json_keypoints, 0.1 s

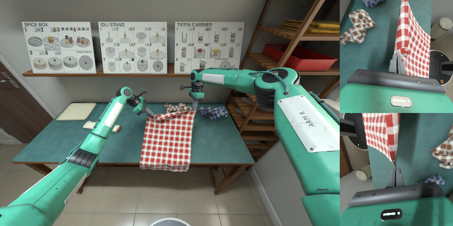R 735 -160 1004, -23 0 -97, 94 25 -22, 2. L 710 118 978, 4 -64 -77, -100 -3 -2, 2. Base. Head 0 42. Camera 141 0 1506, 74 0 -67, 0 -100 0
{"right": {"points": [762.3, -159.9, 1121.1, 724.9, -162.6, 1006.6, 745.5, -157.0, 1001.8]}, "left": {"points": [705.8, 195.1, 1069.8, 699.2, 118.0, 977.4, 721.2, 118.6, 977.9]}, "base": [0.0, 0.0, 0.000], "head": [0.000, 0.733]}

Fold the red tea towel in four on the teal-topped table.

{"right": {"points": [788.9, -160.5, 1100.3, 750.2, -163.0, 986.3, 769.0, -157.8, 981.5]}, "left": {"points": [728.4, 195.4, 1052.3, 721.7, 119.0, 959.4, 741.7, 119.8, 959.5]}, "base": [-0.1, 0.0, 0.000]}
